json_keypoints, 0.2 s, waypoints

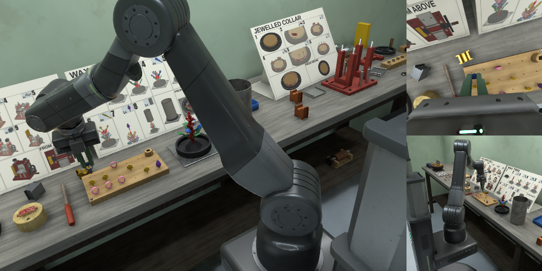R 517 351 76, 16 -2 -99, -13 -99 0, 11. Base. Camera -280 338 584, 76 -35 -54, -47 -88 -10
{"arm": {"points": [498.0, 353.3, 194.0, 519.3, 366.5, 75.6, 515.2, 335.9, 75.5]}, "base": [0.0, 0.0, 0.000]}

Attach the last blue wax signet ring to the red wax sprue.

{"arm": {"points": [509.5, 309.1, 210.4, 519.7, 318.8, 90.9, 519.2, 298.8, 90.8]}, "base": [0.0, 0.1, 0.000]}
